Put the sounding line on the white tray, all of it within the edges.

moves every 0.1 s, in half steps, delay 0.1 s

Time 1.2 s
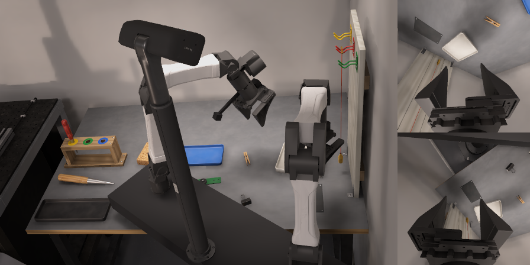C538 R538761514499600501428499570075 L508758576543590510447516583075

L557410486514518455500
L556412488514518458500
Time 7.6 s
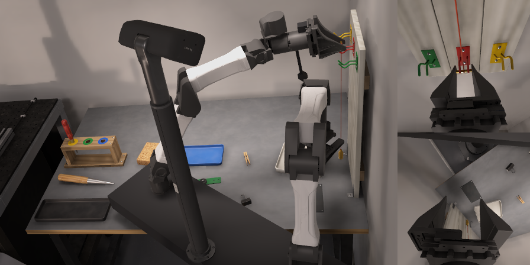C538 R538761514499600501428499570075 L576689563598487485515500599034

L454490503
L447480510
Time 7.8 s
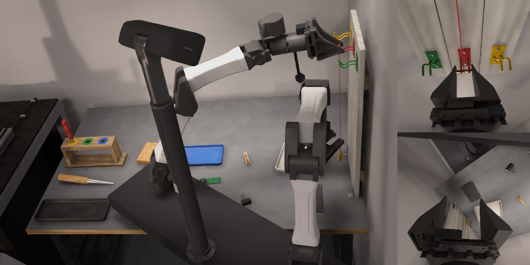C538 R538761514499600501428499570075 L574691563598489485516501599034

L442480519
L442486528
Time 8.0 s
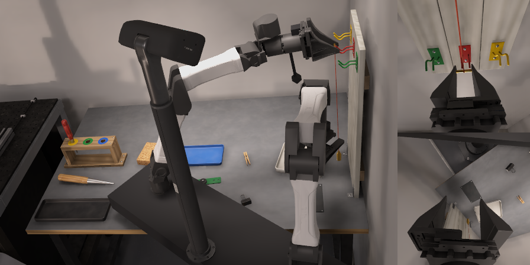C538 R538761514499600501428499570075 L570690563598487484516500599034

L450488528
L453494526
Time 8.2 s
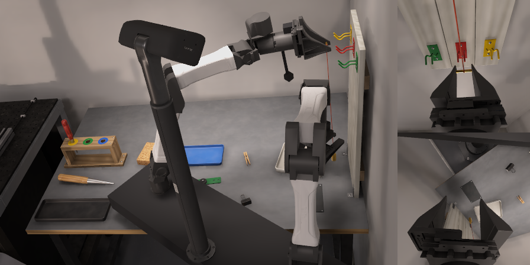C538 R538761514499600501428499570075 L565690567598488485515500599034

L456496526
L453494528
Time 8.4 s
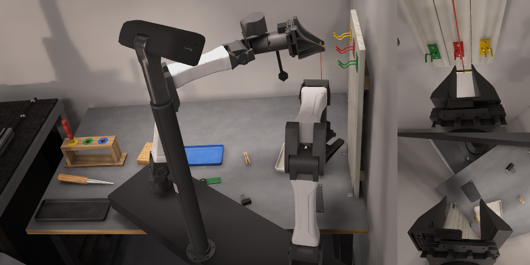C538 R538761514499600501428499570075 L561691569598488485515501599034

L452492527
L452490527502500493500
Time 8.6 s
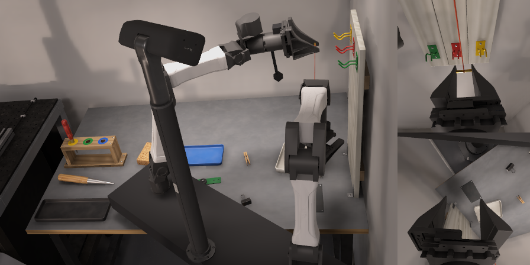C538 R538761514499600501428499570075 L558693572598489485515501599034

L457492524
L466492525
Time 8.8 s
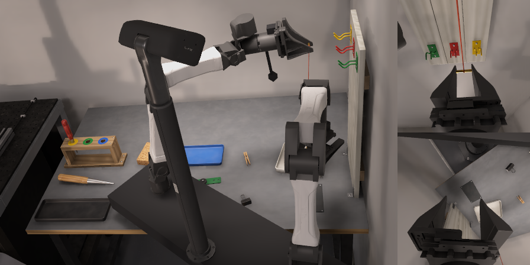C538 R538761514499600501428499570075 L554694575598489485515501599034

L477494523
L487494522
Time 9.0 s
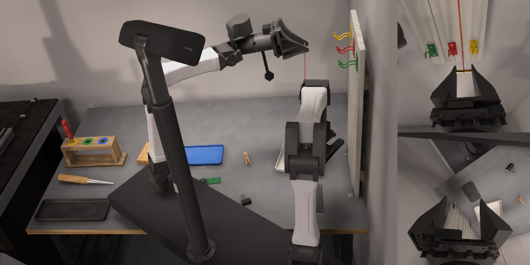C538 R538761514499600501428499570075 L552695578598488485515501599034

L492494521
L496492520
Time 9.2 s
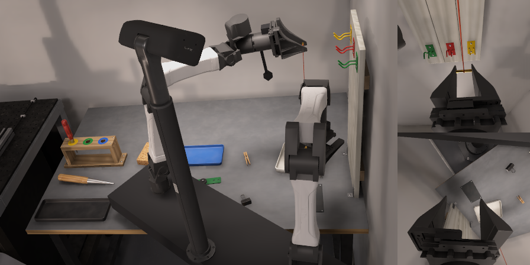C538 R538761514499600501428499570075 L551695580598488485515501599034

L499496514
L502500509
